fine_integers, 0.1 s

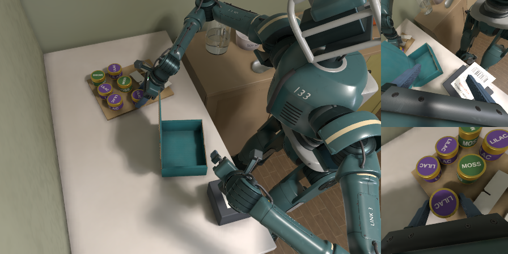R 528 -308 33, 56 -14 -82, -24 -97 -1, 68. L 337 146 174, -19 -69 -70, -57 66 -49, 110. Base. Camera 589 530 961, -19 -56 -80, -96 27 4
52774,-30832,3299,29095,-3630,9210,6833,33651,14585,17426,6927,-24903,9271,11000,0,0,0

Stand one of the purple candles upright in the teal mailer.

52794,-30837,3283,29166,-3680,9241,4633,33661,14583,17430,6927,-24903,9272,11000,-1,0,0
